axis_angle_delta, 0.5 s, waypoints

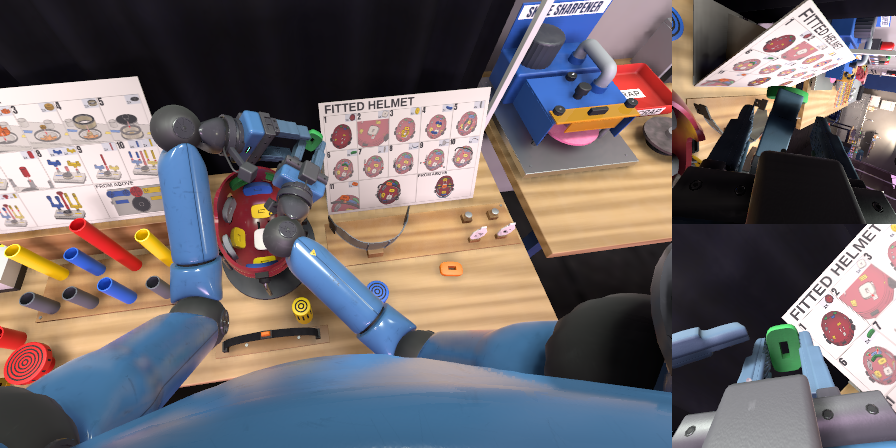R 585 -26 272, 95 -33 2, -26 -79 -55, 33. L 569 11 294, 26 -80 -55, -3 -57 82, 62. Base. Head -8 61. Camera 95 -9 805, 48 -7 -88, -14 -99 0

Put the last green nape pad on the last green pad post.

right position: 0.2 0.1 0.2; rotation: -0.06 -0.99 0.12 0.6; gripper: 0.0
left position: 0.1 -0.2 -0.1; rotation: 0.41 -0.88 0.24 0.1
base: 0.0 0.0 0.0
head: 0.1 0.0
